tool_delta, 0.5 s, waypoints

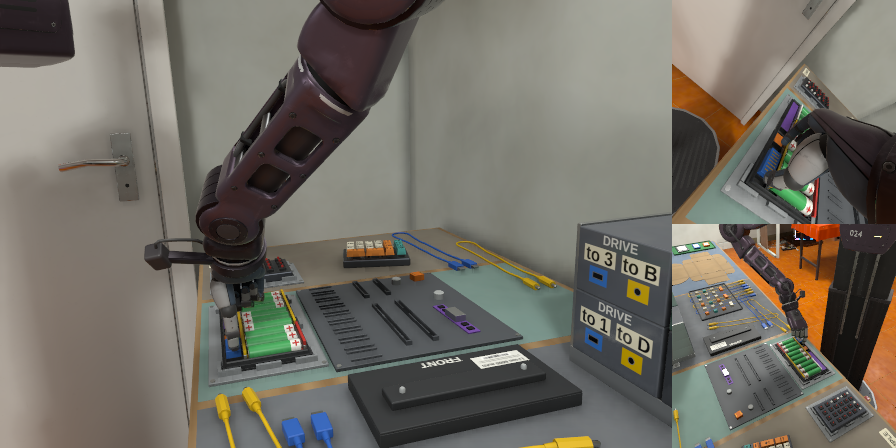R -142 255 560, -1 100 1, -25 -1 97, 27, tips 12 12 105, 12 66 106, 5 37 54, -8 34 48, -18 35 44. Base. Camera 290, -1 22 98, 100 5 0

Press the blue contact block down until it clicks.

R498524506501500501501t500501500i500500500m500500507r500501506l501498505 B500500500
